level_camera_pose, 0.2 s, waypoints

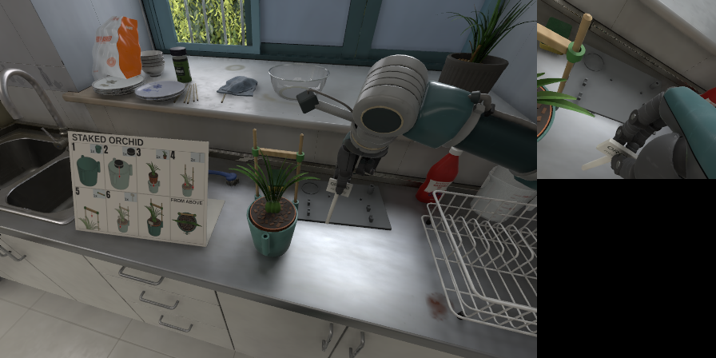R 145 315 354, -12 98 -13, 35 17 92, 0, tips 15 38 124, 24 53 125, 6 53 125, -10 43 56, -22 42 51. Base. Head -5 40. Camera 589, 0 64 77, 100 0 0
R536579339488598487535517592000t500500500i500500500m500500500r500500500l500500500 B500500500 E500500

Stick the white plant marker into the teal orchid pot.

R525579332491599489535513593000t502514495i498494498m500493497 E499500
